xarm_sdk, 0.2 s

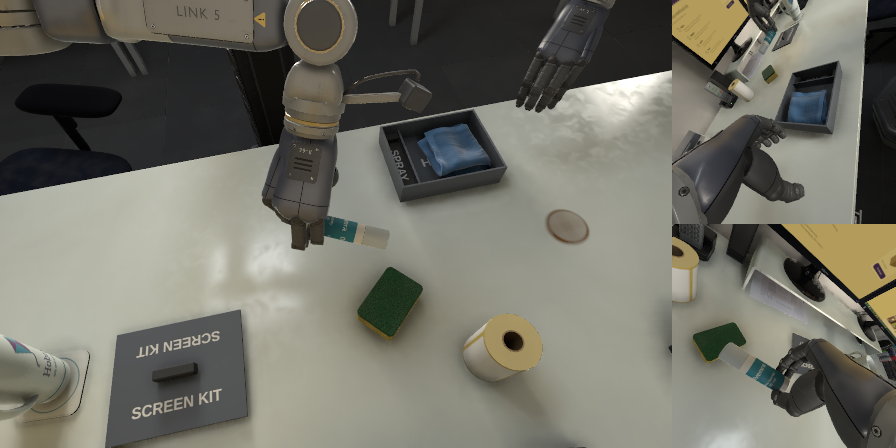R 556 -135 877, -14 -1 -99, 76 -65 -10, 22, tips 15 28 124, 24 65 125, 6 65 125, -10 41 57, -22 41 51. L 470 346 838, 0 0 -100, -45 89 0, 75, tips 15 -2 125, 21 -92 125, 4 -92 125, -13 -92 121, -27 -92 108. Camera 798 -208 1296, -47 20 -86, 46 89 -5
right.set_servo_cartesian([555.7, -135.0, 876.9, -174.5, 5.6, 50.1])
right.set_gripper_position(196)
right.move_thumb(15.4, 27.8, 124.3)
right.move_index(23.9, 64.9, 125.4)
right.move_middle(5.8, 65.0, 124.8)
right.move_ring(-9.6, 41.5, 56.5)
right.move_little(-21.6, 40.9, 51.3)
left.set_servo_cartesian([470.3, 346.2, 837.5, 180.0, 0.0, -153.1])
left.set_gripper_position(662)
left.move_thumb(15.4, -2.0, 124.6)
left.move_index(21.0, -91.9, 125.4)
left.move_middle(3.7, -91.8, 125.1)
left.move_ring(-12.5, -92.1, 121.4)
left.move_little(-27.0, -92.4, 108.0)

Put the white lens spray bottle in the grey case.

right.set_servo_cartesian([547.6, -109.0, 882.8, -172.7, 6.9, 64.8])
right.set_gripper_position(67)
right.move_thumb(17.5, 50.7, 116.5)
right.move_index(21.8, 53.8, 121.8)
right.move_middle(5.9, 54.4, 120.3)
right.move_ring(-10.6, 42.3, 55.7)
right.move_little(-21.6, 41.7, 50.4)
left.set_servo_cartesian([470.1, 346.3, 837.2, 180.0, 0.0, -153.1])
left.set_gripper_position(664)
left.move_thumb(15.6, -2.5, 124.2)
left.move_index(21.1, -92.3, 125.5)
left.move_middle(3.8, -91.8, 125.1)
left.move_ring(-12.8, -92.2, 121.2)
left.move_little(-27.2, -94.1, 108.0)
